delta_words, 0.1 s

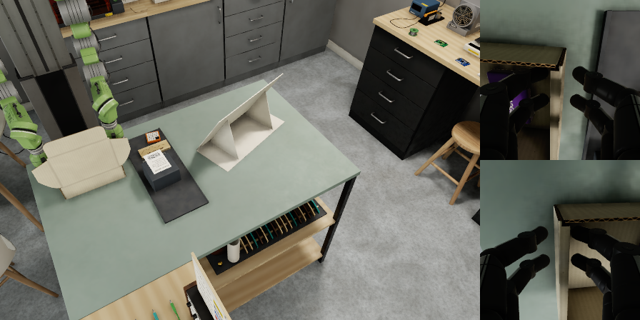R -742 1169 965, 9 99 6, 86 -11 50, 25, tips 19 -20 147, 18 20 147, -18 21 147, -18 -21 146. L -533 1169 1085, -9 99 -5, 86 10 50, 26, tips 19 21 147, 18 -21 147, -18 -21 147, -18 21 146. Base. Camera 2075, 1 75 67, 100 -1 0

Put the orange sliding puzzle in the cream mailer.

R up 11 cw 1 open 1t500498500i500501500m500501500r500499500 L up 8 open 2t500503500i500497500m500498500r500503500 B500500500
